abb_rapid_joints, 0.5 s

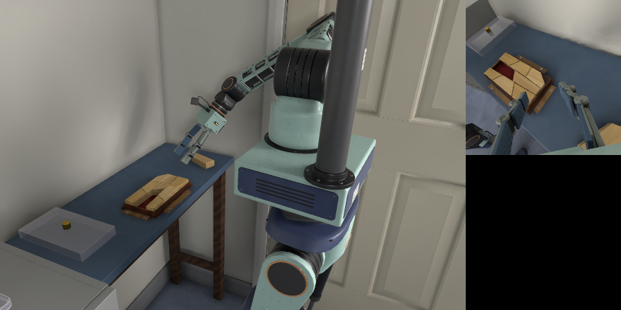R joints 84 79 55 100 -29 34 95, 493 -182 99, 39 54 -75, 81 -59 0, 66. Torso joints 448. Base. Camera -212 723 625, 44 -79 -42, -87 -50 2
MoveAbsJ [83.9,79.4,55.2,100.0,-29.2,33.9,95.0], vmax, fine, tool0;
g_MoveTo 66.2;
Set_torso [448.2];
Set_base [0.0,0.0,0.0];

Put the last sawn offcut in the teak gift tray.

MoveAbsJ [88.5,72.8,48.1,111.6,-21.2,5.9,108.7], vmax, fine, tool0;
g_MoveTo 67.6;
